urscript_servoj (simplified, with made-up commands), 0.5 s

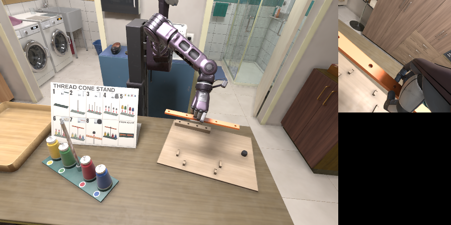R joints 7 131 -40 96 -89 59 -84, 285 -609 1072, 0 0 -100, -13 -99 0, 11, tips 15 23 91, 15 55 91, 5 38 53, -9 36 47, -18 35 43. Torso joints 648. Base. Camera 173 -1155 1516, -2 79 -61, 99 9 7
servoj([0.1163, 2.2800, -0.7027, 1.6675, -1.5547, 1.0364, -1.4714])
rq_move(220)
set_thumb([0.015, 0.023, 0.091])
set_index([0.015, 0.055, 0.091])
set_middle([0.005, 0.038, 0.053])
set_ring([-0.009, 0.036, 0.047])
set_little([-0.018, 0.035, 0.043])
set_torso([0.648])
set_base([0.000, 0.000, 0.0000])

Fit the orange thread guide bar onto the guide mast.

servoj([0.0828, 2.2610, -0.6711, 1.6453, -1.5562, 1.0429, -1.4644])
rq_move(255)
set_thumb([0.015, 0.028, 0.088])
set_index([0.016, 0.048, 0.089])
set_ring([-0.009, 0.035, 0.048])
set_little([-0.018, 0.035, 0.042])
set_base([-0.123, -0.013, -0.1483])
